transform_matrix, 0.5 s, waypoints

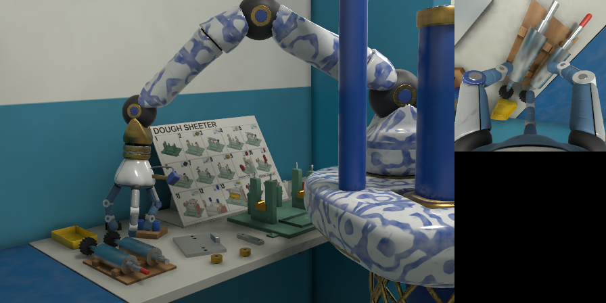R 135 577 82, -8 12 -99, -54 83 15, 65, tips 0 -41 147, 35 20 147, -35 21 147. Base. Camera -976 555 407, 97 -17 -15, -18 -98 -3
matrix: -0.838 -0.540 -0.078 0.135 -0.546 0.829 0.123 0.577 -0.001 0.146 -0.989 0.082; gripper: 0.065; thumb: 0.000 -0.041 0.147; index: 0.035 0.020 0.147; middle: -0.035 0.021 0.147
base: 0.000 0.000 0.000

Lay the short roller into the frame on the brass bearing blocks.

matrix: -0.838 -0.539 -0.083 0.136 -0.546 0.828 0.130 0.579 -0.001 0.154 -0.988 0.032; gripper: 0.066
